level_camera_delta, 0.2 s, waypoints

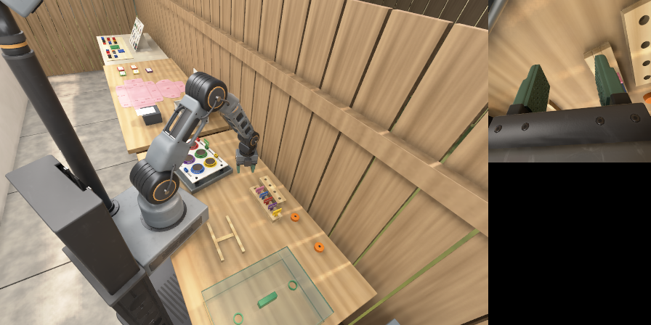R 53 776 809, -1 100 0, 99 1 14, 58. Base. Camera 1691, 4 67 74, 100 -6 0

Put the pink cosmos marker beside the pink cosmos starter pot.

R544513457500475499500 B500500500
